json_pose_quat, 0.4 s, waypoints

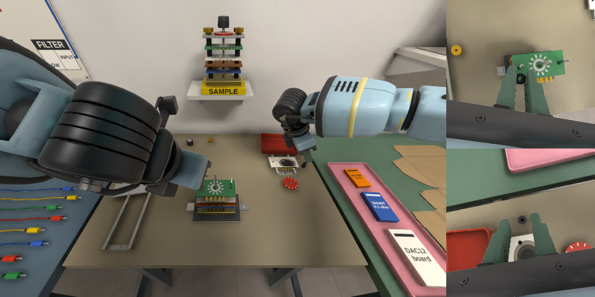R 596 -279 61, 1 -51 -86, -100 -2 0, 28. L 425 65 173, 47 -16 -87, -32 -95 0, 12. Base. Head 0 43. Camera 217 -1 443, 73 0 -68, 0 -100 0
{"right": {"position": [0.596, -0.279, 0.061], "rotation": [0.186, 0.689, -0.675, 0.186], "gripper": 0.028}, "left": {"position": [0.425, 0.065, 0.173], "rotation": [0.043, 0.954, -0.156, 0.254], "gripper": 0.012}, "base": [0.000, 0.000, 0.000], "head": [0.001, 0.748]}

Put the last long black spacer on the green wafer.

{"right": {"position": [0.598, -0.287, 0.058], "rotation": [0.188, 0.687, -0.677, 0.187]}, "left": {"position": [0.432, 0.060, 0.169], "rotation": [0.046, 0.952, -0.164, 0.253], "gripper": 0.000}, "head": [0.001, 0.747]}
